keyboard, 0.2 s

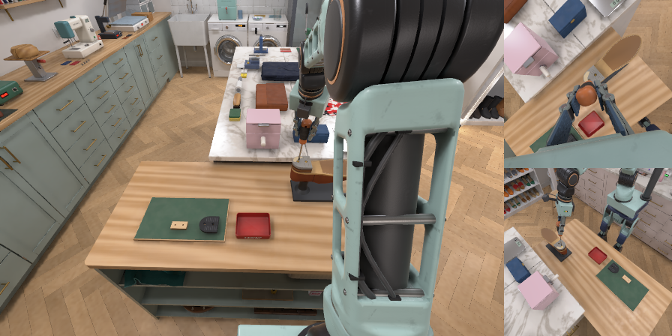R 174 425 611, 13 94 33, 89 4 -46, 32. Base. Camera 765, 0 69 72, 100 0 0

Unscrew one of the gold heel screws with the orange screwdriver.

> a2 w1 e23 j4 x32
